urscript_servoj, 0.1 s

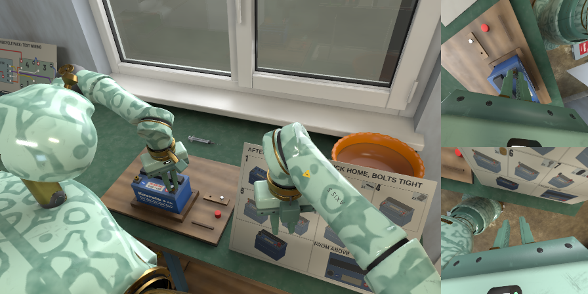R joints 129 64 -92 129 -112 123 -16, 401 -263 228, 0 -1 -100, 63 -77 1, 21. L joints 121 28 -99 123 -109 98 -54, 407 78 142, 0 0 -100, -89 46 0, 9. Torso joints 199. Base. Camera 56 -415 772, 57 49 -66, 60 -80 -8
servoj([2.2505, 1.1165, -1.5979, 2.2466, -1.9559, 2.1475, -0.2762]) # right
rq_move(206) # right
servoj([2.1033, 0.4931, -1.7315, 2.1453, -1.9049, 1.7047, -0.9469]) # left
rq_move(234) # left
set_torso([0.199])
set_base([0.000, 0.000, 0.0000])

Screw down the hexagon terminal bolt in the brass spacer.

servoj([2.2504, 1.1173, -1.5982, 2.2462, -1.9561, 2.1472, -0.2772]) # right
servoj([2.1428, 0.4864, -1.7708, 2.1434, -1.8652, 1.6573, -1.4413]) # left
rq_move(255) # left
set_base([0.000, 0.000, -0.0003])
